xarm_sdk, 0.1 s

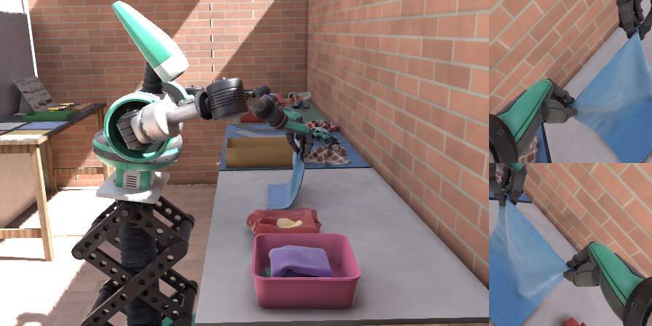R 536 32 195, 19 7 -98, 92 34 21, 0, tips 17 43 125, 22 54 127, 5 49 126, -13 47 122, -28 49 110. L 540 260 191, 19 -7 -98, -92 34 -20, 0, tips 16 -42 125, 23 -54 126, 3 -47 126, -12 -47 121, -28 -49 109. Base. Camera 348 -1543 600, 0 96 -27, 100 0 -2
right.set_servo_cartesian([536.0, 32.2, 195.5, 168.2, 0.1, 110.1])
right.set_gripper_position(0)
right.move_thumb(17.1, 42.8, 124.6)
right.move_index(22.2, 53.9, 126.7)
right.move_middle(4.7, 48.9, 126.3)
right.move_ring(-12.7, 46.9, 121.7)
right.move_little(-27.5, 49.4, 109.5)
left.set_servo_cartesian([539.9, 259.7, 191.0, -168.5, -0.2, -110.3])
left.set_gripper_position(0)
left.move_thumb(16.3, -42.1, 125.1)
left.move_index(22.8, -53.9, 126.4)
left.move_middle(3.4, -46.9, 125.7)
left.move_ring(-12.4, -47.2, 121.5)
left.move_little(-27.5, -49.3, 109.5)
base.move(0.0, 0.0, 0.0)

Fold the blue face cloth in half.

right.set_servo_cartesian([554.3, 32.4, 176.1, 167.5, 0.1, 110.1])
right.move_thumb(20.3, 80.5, 102.3)
right.move_index(18.4, 27.9, 114.1)
right.move_middle(5.4, 37.2, 118.9)
right.move_ring(-12.7, 47.5, 121.6)
right.move_little(-27.6, 49.4, 109.5)
left.set_servo_cartesian([558.1, 259.8, 172.6, -168.2, -0.1, -110.2])
left.move_thumb(19.9, -80.8, 103.5)
left.move_index(18.7, -30.7, 116.0)
left.move_middle(5.3, -36.2, 119.3)
left.move_little(-27.5, -49.2, 109.5)
base.move(0.0, 0.1, 0.0)
